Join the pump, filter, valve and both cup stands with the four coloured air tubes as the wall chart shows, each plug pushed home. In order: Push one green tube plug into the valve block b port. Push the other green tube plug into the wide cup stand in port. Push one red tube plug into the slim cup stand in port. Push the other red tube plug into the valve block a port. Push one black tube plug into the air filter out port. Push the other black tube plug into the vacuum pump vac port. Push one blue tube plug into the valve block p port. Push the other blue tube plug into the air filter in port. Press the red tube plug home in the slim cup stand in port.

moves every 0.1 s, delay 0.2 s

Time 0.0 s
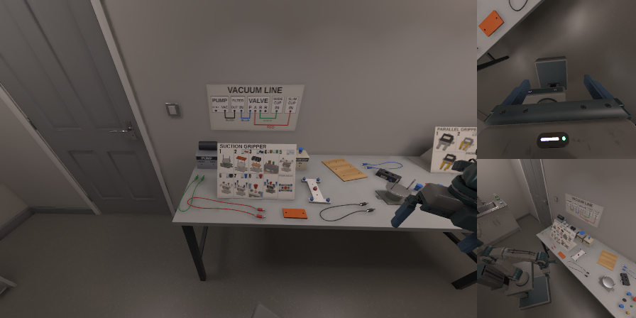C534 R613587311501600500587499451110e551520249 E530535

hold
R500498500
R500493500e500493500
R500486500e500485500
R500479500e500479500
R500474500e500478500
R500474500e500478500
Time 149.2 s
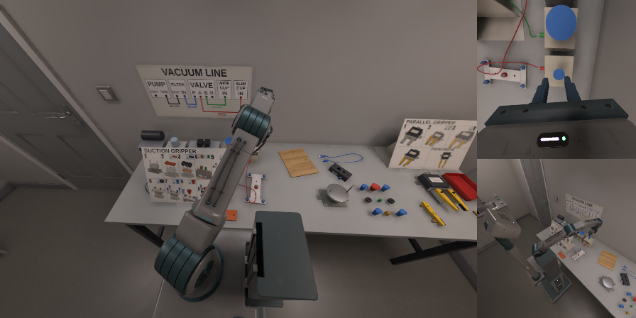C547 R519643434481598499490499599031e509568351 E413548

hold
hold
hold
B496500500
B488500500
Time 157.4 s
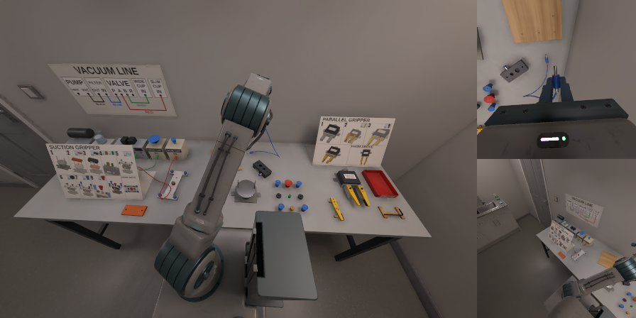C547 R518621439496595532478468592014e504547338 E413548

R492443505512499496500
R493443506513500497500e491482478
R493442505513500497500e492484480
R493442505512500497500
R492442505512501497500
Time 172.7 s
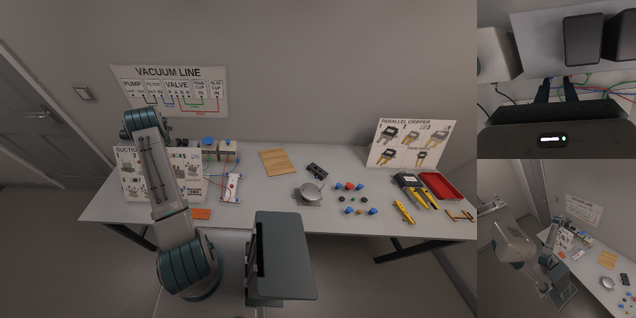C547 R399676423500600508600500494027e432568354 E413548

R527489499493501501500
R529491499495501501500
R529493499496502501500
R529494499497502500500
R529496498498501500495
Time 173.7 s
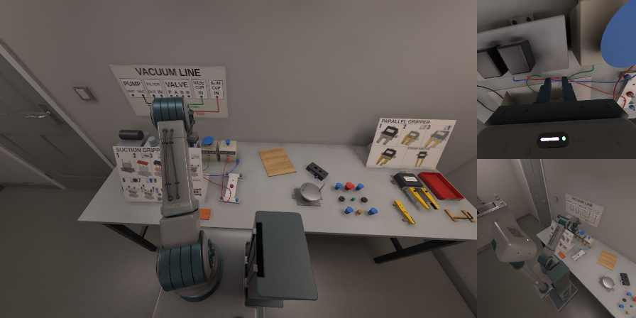C547 R429666422496599489599502488022e452562357 E413548

R535498498501501499500e518493497
R534498498501502499500
R534499498501502499500
R535500499502502499500
R535501498502501499500
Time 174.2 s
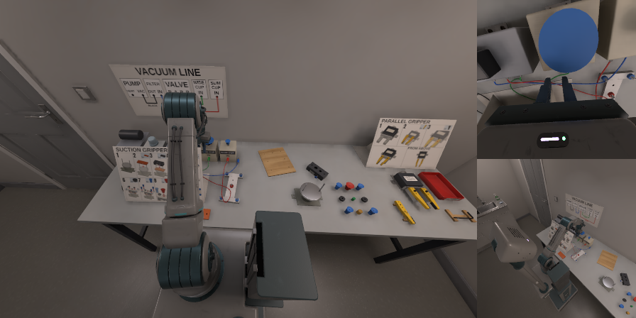C547 R449664421497599490599502485022e464557355 E413548

R534501498503502499500
R533503498503502499500
R532505497503502499500
R530507497504502499500
R529508497504502499500
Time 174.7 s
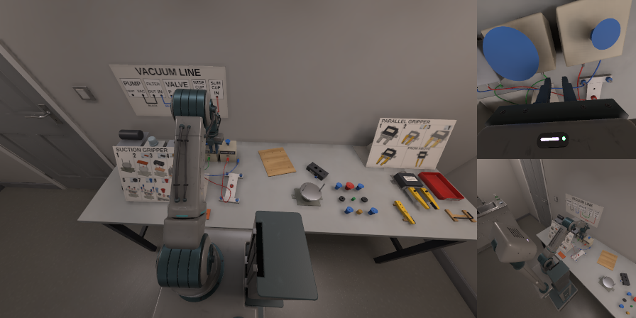C547 R465665420498600495598501482022e470555353 E413548

R529509497505502498500
R528512496506502498500
R527516496507503498500
R527520495507503498500
R525523494508503497500
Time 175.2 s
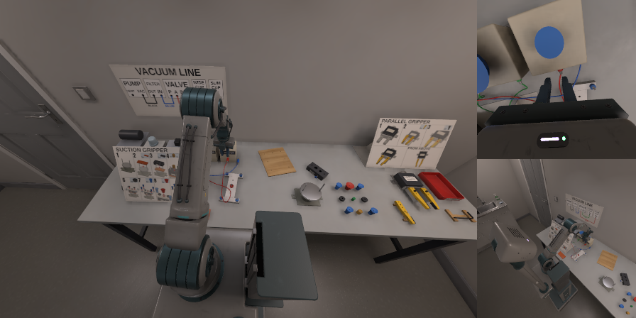C547 R481670419500600503598500479022e476553352 E413548

R522525494509503497500
R516524494509503497500
R513522495508502497500
R508515497506502498500
R503507498503501499500
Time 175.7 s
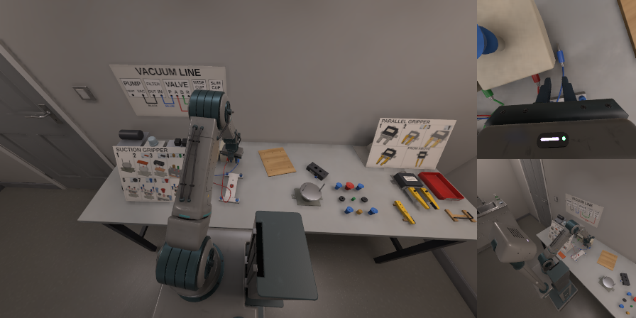C547 R493682416505598517596500473022e480555353 E413548

hold
hold
hold
R501507501500502500500
R502513502500503500500
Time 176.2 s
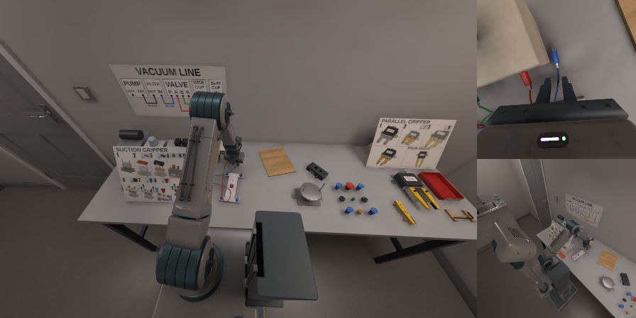C547 R495686415507597523596499472022e480557354 E413548

R502515502500503500500
R502511502
R501506500501501500500
hold
R500500500500501500500
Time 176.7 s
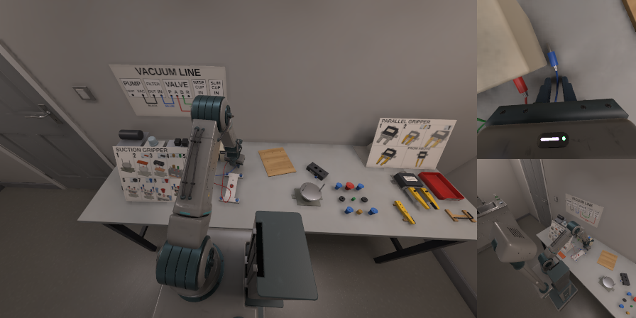C547 R496692416508597522595499468022e480561357 E413548

R500500500500500500478
R499500500
hold
hold
hold
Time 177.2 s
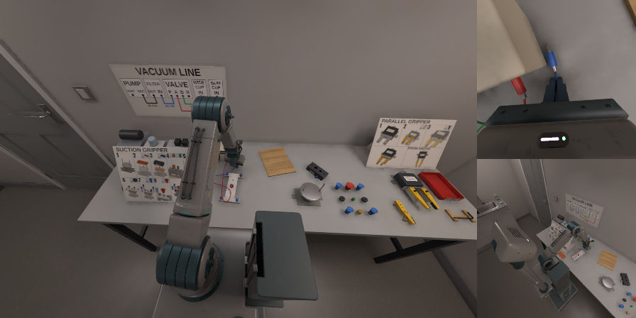C547 R496692416508597523595500468003e480561357 E413548

hold
hold
R500496493
R500492485
R499491479499498501500
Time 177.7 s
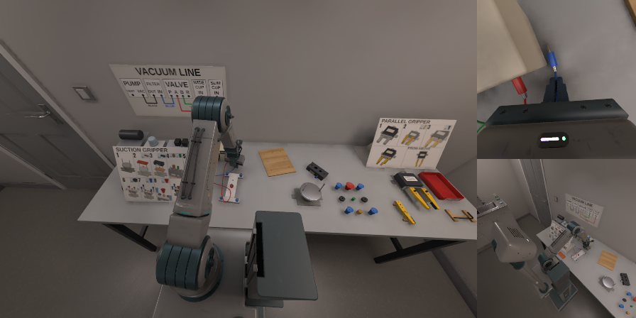C547 R496692416508597523595500468003e480561357 E413548

R499493478498495501500
R500495480498493501500
R500497481498492501500
R500498483498492500500
R500498486499494500511
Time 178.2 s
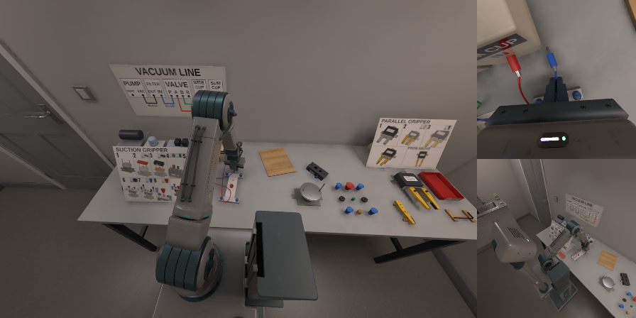C547 R495688406505597522597500475003e484554351 E413548

R500498492500496500500
hold
hold
R499500500
R500493502
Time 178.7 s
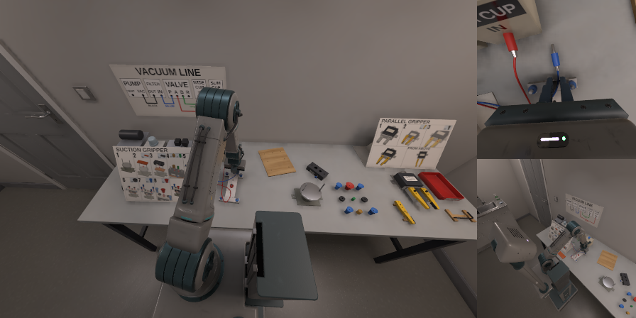C547 R496688401504598521599500483014e486552350 E413548

R501488505499500500517
R502491514499499500500
R502499522499497500500
R503506525499496501500
R503507522499497501500
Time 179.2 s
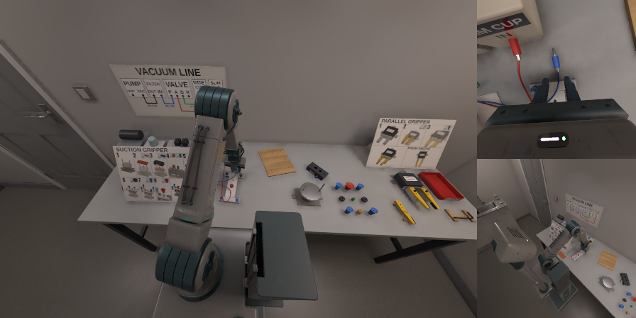C547 R496684404504598520599500484031e486551349 E413548

R502504513e506510506
Re503503502
R500500500
hold
R501501499500499500500
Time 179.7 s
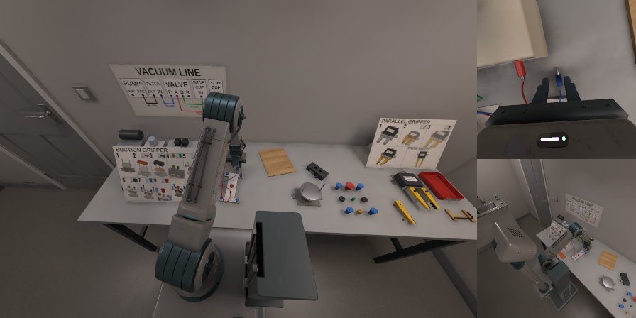C547 R497687412502598519599500488031e489557352 E413548

R501502498500498500500
R502503497500496499500
R502503497500495499500
R502503497500496500500
R501504497500497500500
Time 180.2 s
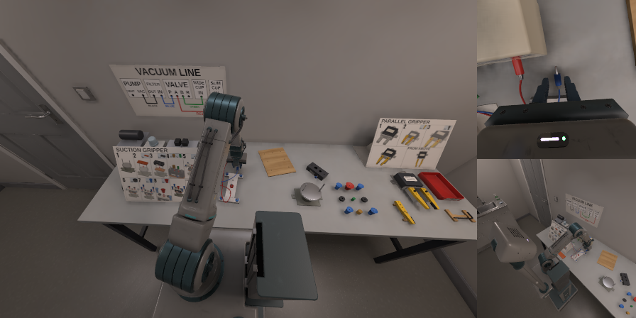C547 R497688412502598519600500491031e490557352 E413548

R501505499
R500505500
R500504500
R500504500
R500504500
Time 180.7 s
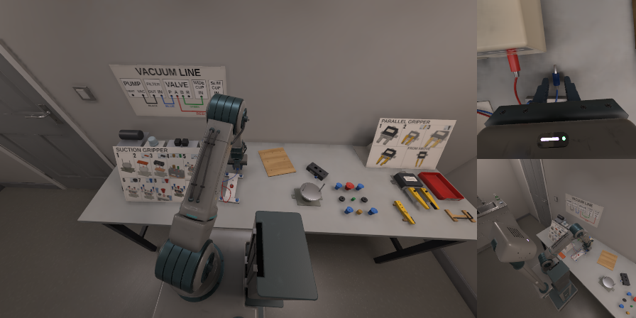C547 R498690411502598519600499495031e492559353 E413548

R500505500
R500505500
R500505500
R500504500
R500503500
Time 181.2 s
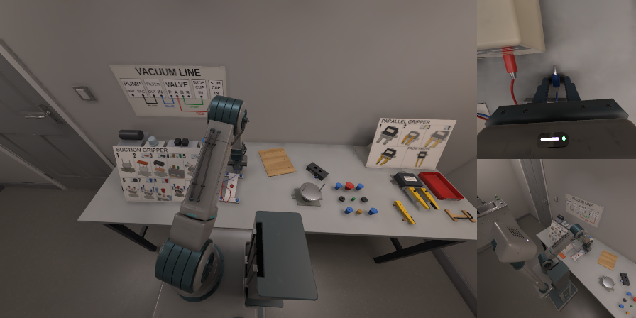C547 R498692411502598519600499495031e492560354 E413548

R500500500
hold
hold
hold
hold
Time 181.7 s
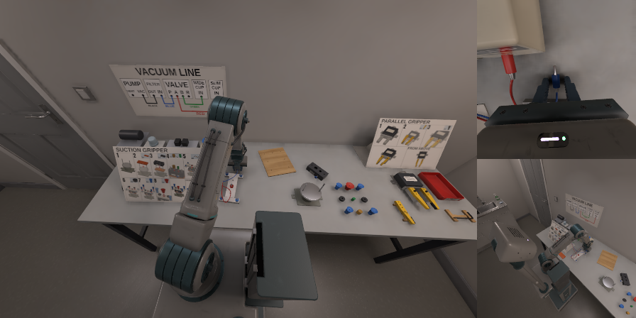C547 R498693411501598519600500495031e492561354 E413548

hold
R500500499500500500469
hold
R501500500
hold
hold
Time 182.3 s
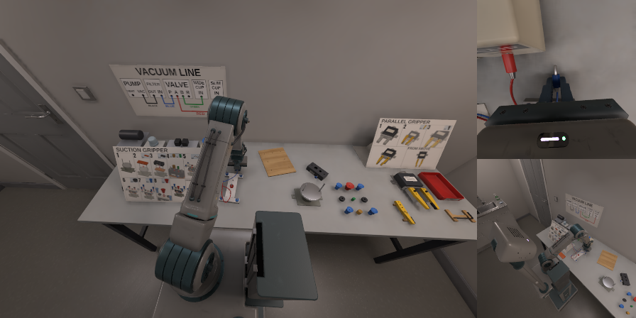C547 R498693411501598519600500495014e492561354 E413548

hold
R499488500
R497475501
R494464501
R490460501498500500500
R487461502497500501500
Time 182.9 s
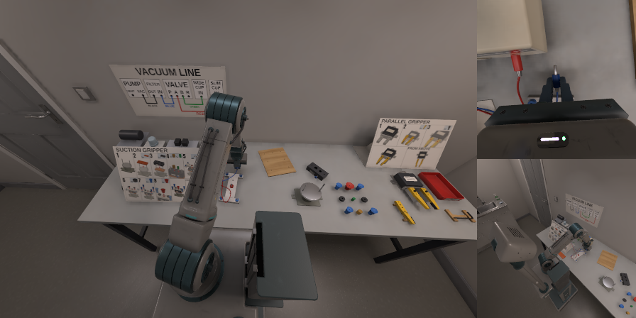C547 R497686411502598519600499495014e491557352 E413548

R485463502497500501500
R483466503496500500500
R479468504496499500500
R472468505495499501500
R466467504494500501500
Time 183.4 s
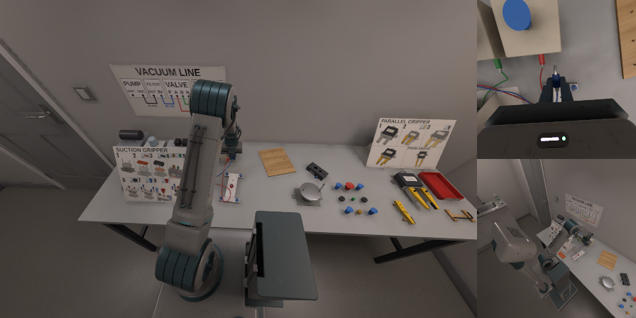C547 R489666412501599514600499495014e485546344 E413548

R458469505493500500500
R451473506492499500500
R447479506492499501500e479503505
R446485505493500501500e480506508
R444492504494500501500e478510511
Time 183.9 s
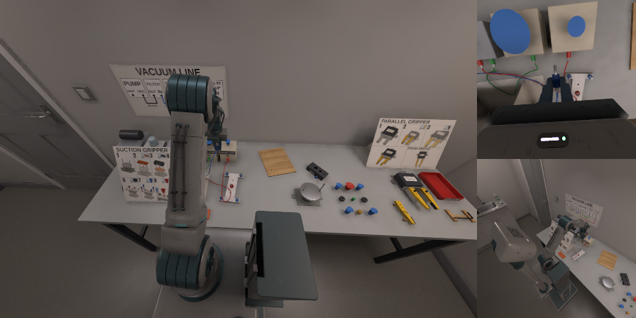C547 R468650414500600502600500497014e474541341 E413548

R442498504494500501500e476514514
R442506503493499501500
R444511502493499502500
R446518501494499502500
R448523501494499503500
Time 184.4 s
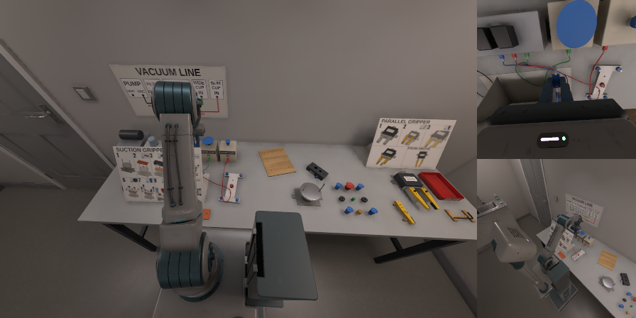C547 R438649416499599490600501497014e462548347 E413548

R453525500494499503500
R459524500495499503500
R464522499497499503500
R469519499497499502500
R471518500498499502500
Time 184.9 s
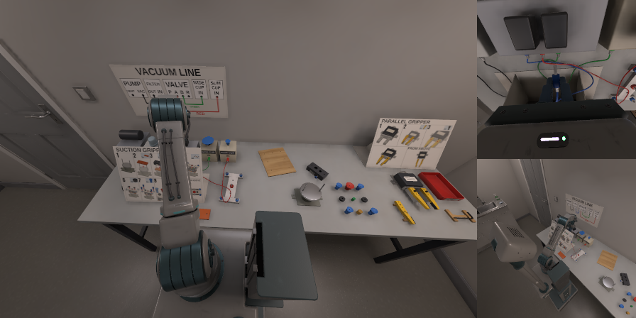C547 R413661416495598479600505499014e449562356 E413548

R471518500498499502500
R471517500499500502500
R471517500500500503500
R470517500502500503500e490517504
R470517500504501503500
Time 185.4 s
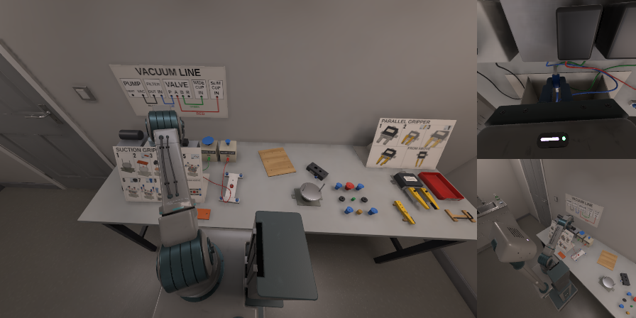C547 R398670416492597475600508500014e441575360 E413548

R469515502508502503500
R469513503511503504500
R472511503514504503500
R477510504515504503500
R482511504514503502500
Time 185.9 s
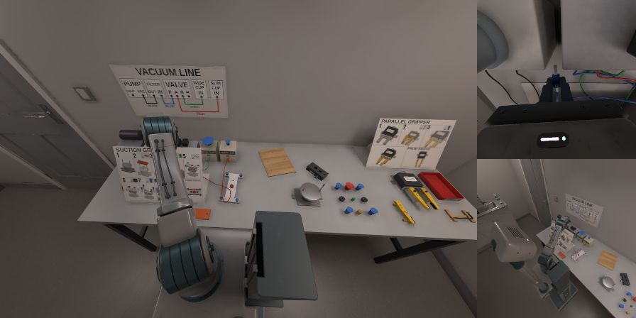C547 R380679416485598491599515498014e433579359 E413548

R487513504511503501500
R494508503506502500500
R498502501
hold
hold
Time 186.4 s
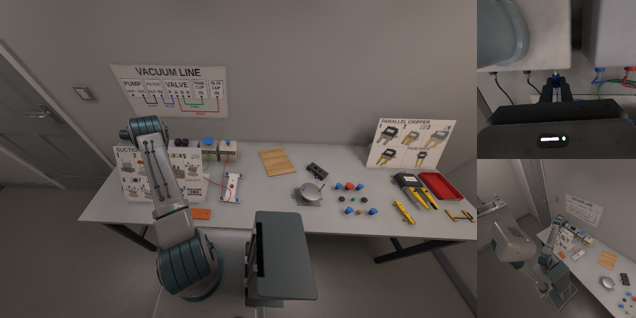C547 R374684418483598507598517496014e428577356 E413548

hold
R500501502501500500500
R500502505502500500500
R500502505503500500500
R500501504
hold
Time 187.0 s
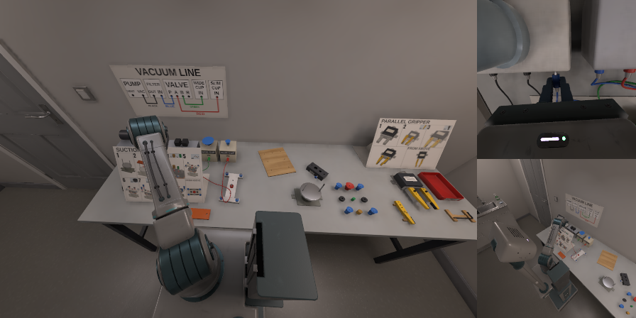C547 R374684419483598508598517496014e427578356 E413548

hold
hold
R500499501501500499500
R501499502
R501499504502501500500
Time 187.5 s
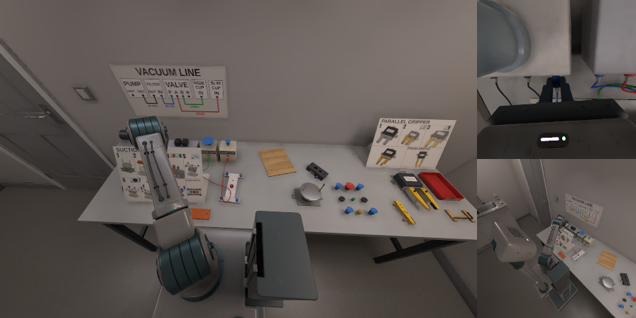C547 R374684420483598510598517497014e427578356 E413548

R501500505503501500500
R500500506503501500500
R500501506503500500500
R501501506503500500500
R501501507503501500500
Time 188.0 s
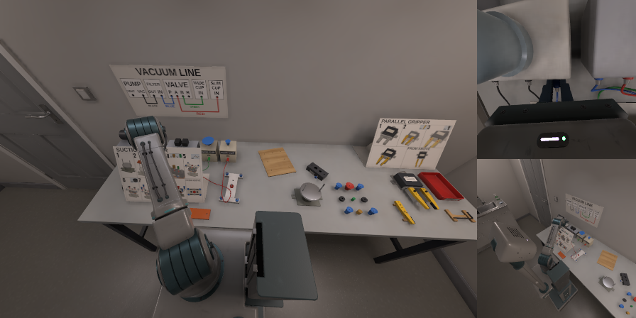C547 R374684422484598514598517496014e426578356 E413548

R500501509
R500500508
R500500508501500500500
R501500509502500500500
R501500511
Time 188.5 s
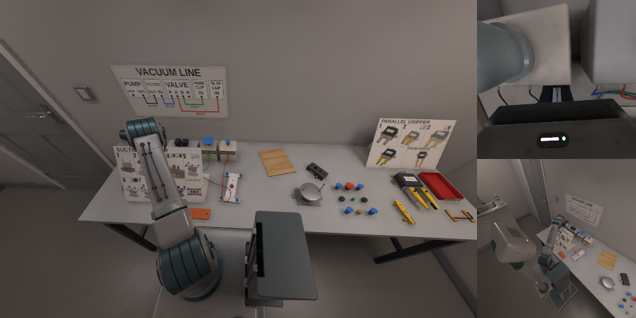C547 R374684425484597516598517496014e425579356 E413548

R501500512
R501500510
hold
R501500509
hold
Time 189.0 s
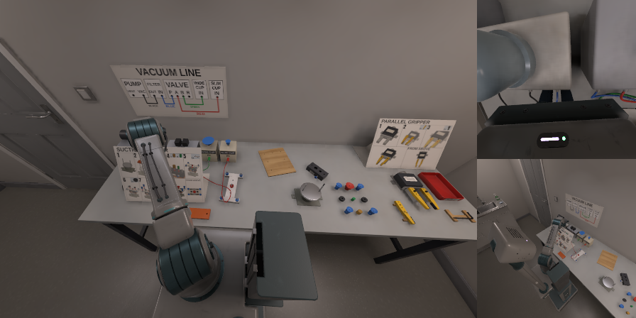C547 R374685426484597516599517496014e425580357 E413548

hold
R501500504
R501500500501500500500
R501500499
R500500499
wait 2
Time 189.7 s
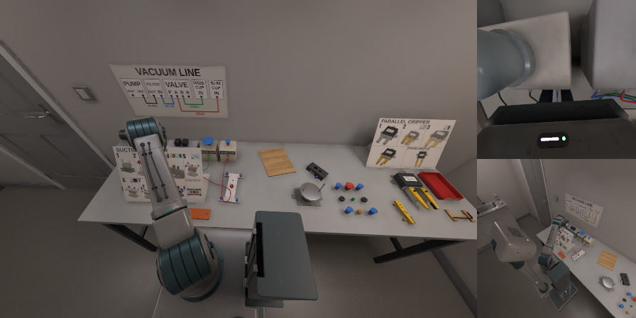C547 R374685425484597517598517497014e426579356 E413548

R501500499500500500513
hold
hold
hold
R500496498499500500500
R501488496498500500500
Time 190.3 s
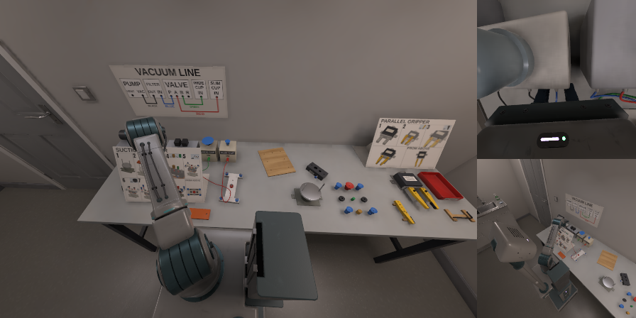C547 R374685425484597517598517497027e425579355 E413548

R503479496496500500500
R504473497491499500500
R506471500488498500504
R507472501488498500500
R510473501491499499500
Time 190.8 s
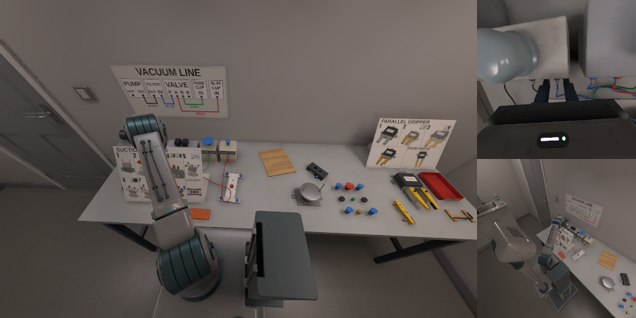C547 R375677424484598511599517496027e428575356 E413548

R513473500494499498500
R518472499498500498500
R522470498501500497500
R527466497504501496500
R531462497506501495500
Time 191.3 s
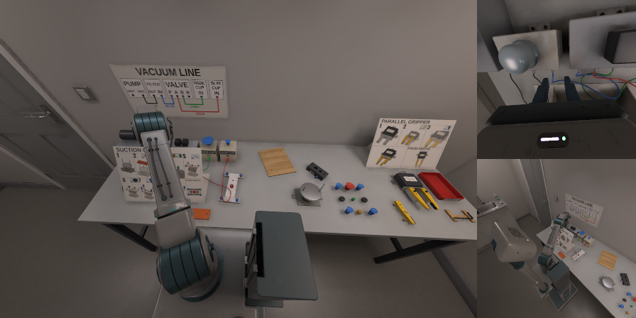C547 R382662424486599497599514496031e433573356 E413548

R535458496507501495500
R536456496507500495500
R535456495507500495500e518464475
R533458495507500495500
R528463495505500496500
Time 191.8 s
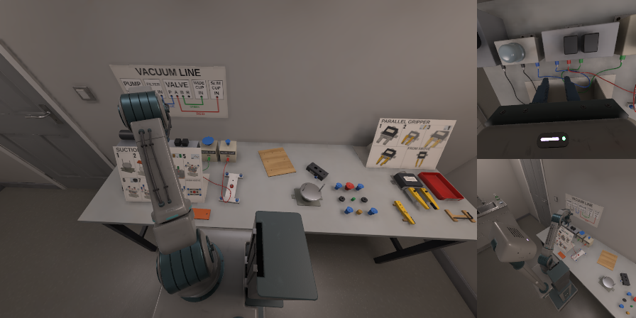C547 R398642422494600508600507496031e440552346 E413548

R521472496504500497500
R513483498502500497500
hold
hold
R500500500500500500500
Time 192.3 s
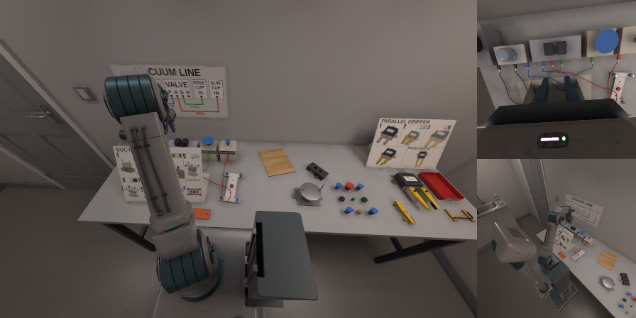C547 R411625420500599517600500496031e447539335 E413548

hold
hold
R510504499500499501500
R522507498500498502500
R537510497500497503500
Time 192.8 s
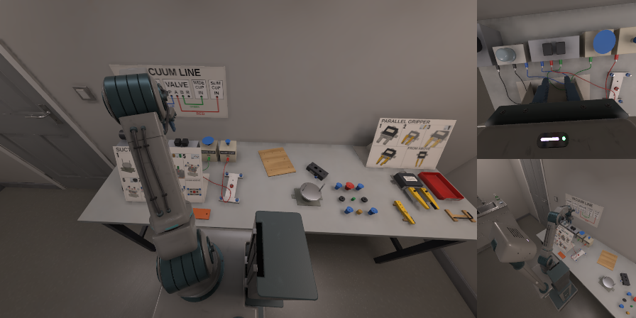C547 R412624420501599517600500496031e447539335 E413548

R545514497499497504500
R549519497499497504500
R549521497500497503500
R548524497501498502500
R547527497501499501500
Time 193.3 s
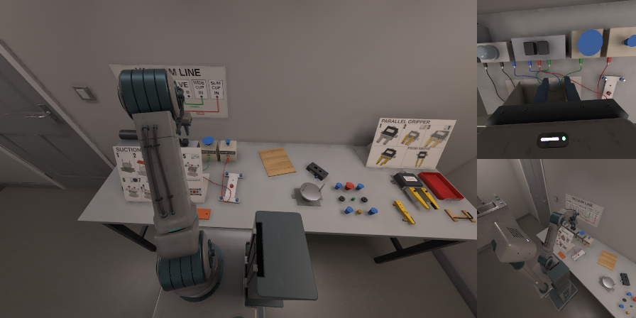C547 R431631419495599516600505501031e458536334 E413548

R545530498501499501500e525505508
R542531499502500500500e524507509
R536529500
R529526500502501499500
R526526500503502499500
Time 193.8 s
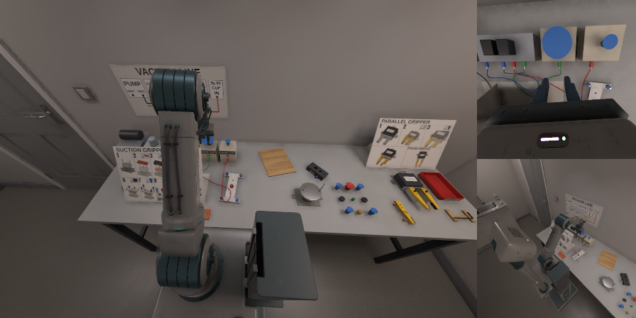C547 R455646418492598518600508504031e470538337 E413548

R527528500503502498500
R528532500503502498500
R529536501503503497500
R528535501503503497500
R524531501503503497500
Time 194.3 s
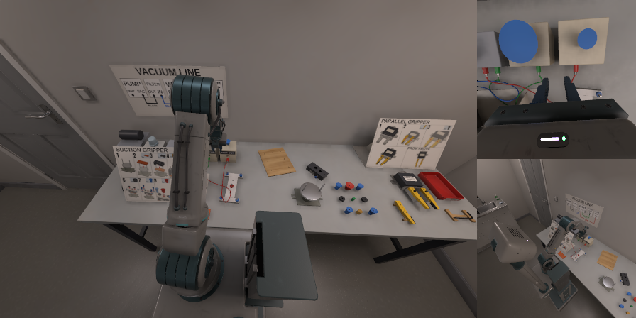C547 R470661419495597523600505501031e477543343 E413548

R519525501503502497500
R513519501502502498500
R507510501501501499500
R503503500
hold
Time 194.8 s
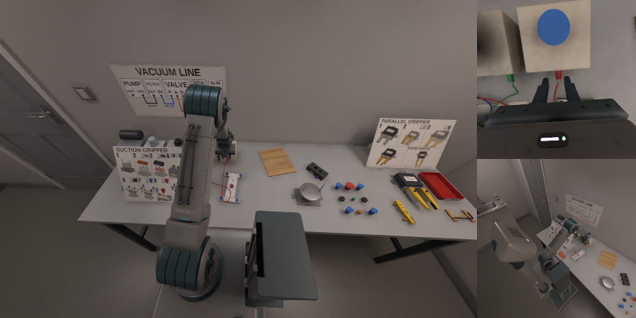C547 R481676420500596527600501497031e479551350 E413548

hold
R499508503
R499517505
R500519505500500499500
R500514503
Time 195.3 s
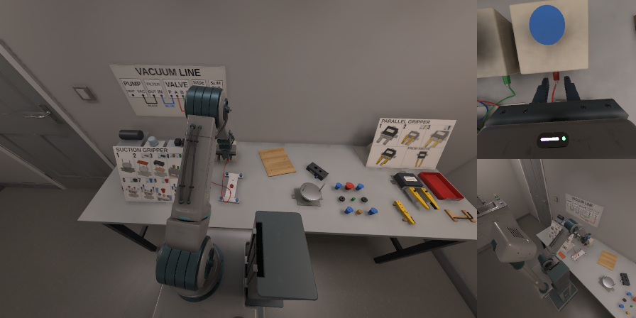C547 R482679421500596528600500497031e479554352 E413548

R500507501
hold
hold
R500500500500500500469
hold
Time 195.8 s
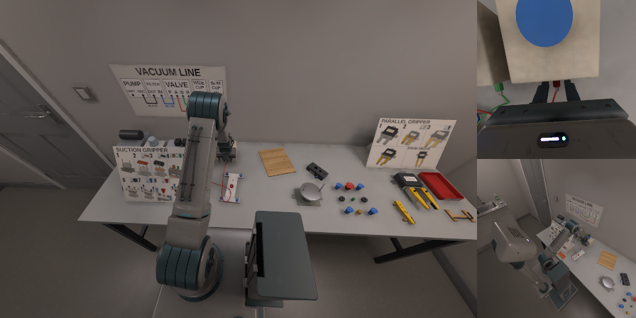C547 R482684422501596528600500497031e478557354 E413548

hold
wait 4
R500500502
R500500503
R500500505
R500500506
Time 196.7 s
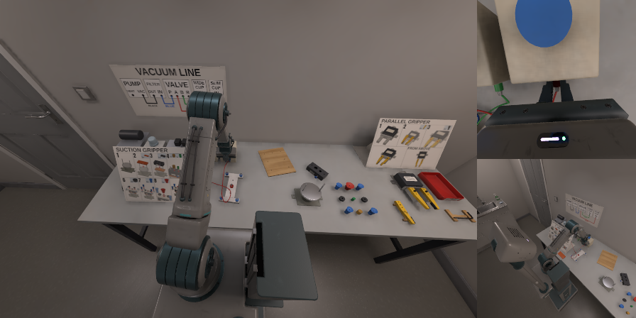C547 R482684422501596527600500496014e478557355 E413548

R500500507
R500500507
hold
R500500501501500500500
hold
hold
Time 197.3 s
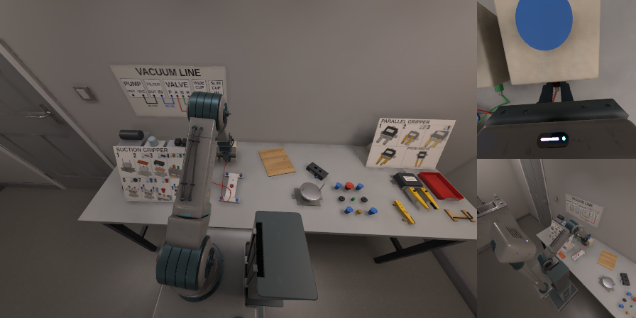C547 R482684423501596526600500497014e478557355 E413548

hold
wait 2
R500500501501500500500
R499500501502501501513
hold
R500500500500500500500
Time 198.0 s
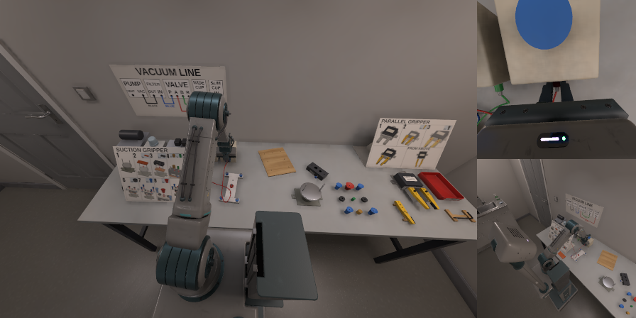C547 R482684422501596527600500497014e479557355 E413548

hold
R500499499
R500492496
R501482494
R502472497
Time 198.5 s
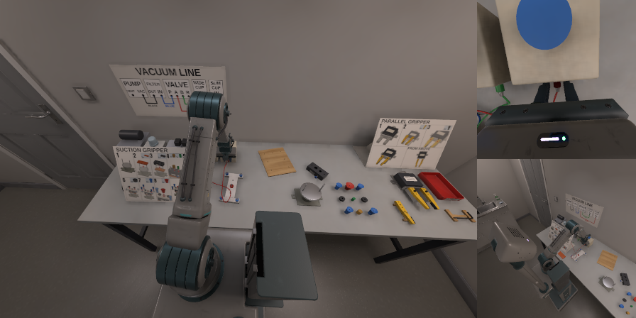C547 R482684422501596528600500496027e479557354 E413548

R503467500499500499504
R500466502498500499500
R496466502498500499500
R490461500497500500500
R485455498497500500500
